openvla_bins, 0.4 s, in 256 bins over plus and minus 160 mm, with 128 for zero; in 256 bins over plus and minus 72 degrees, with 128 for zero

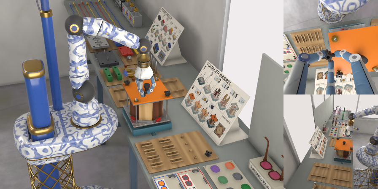R 11 -12 2082, 1 85 52, 36 -49 79, 24, tips 0 -21 146, 16 10 146, -17 10 146. Base. Camera 1349, 0 -85 -53

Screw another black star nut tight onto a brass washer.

102 127 139 128 127 127 16 128 128 129 129 128 129 127 128 129 128 128 128
